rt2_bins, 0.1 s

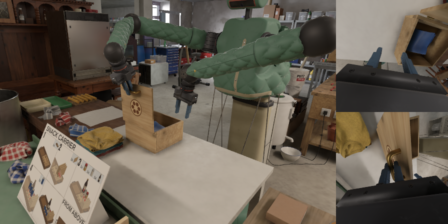R 785 -147 323, -38 -6 -92, -92 -12 38, 12. L 599 39 224, 2 -17 -99, 14 -98 17, 54. Camera 1325 798 616, -60 -72 -35, -77 63 2

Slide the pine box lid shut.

0 128 128 128 128 128 128 236 126 143 130 131 127 128 130
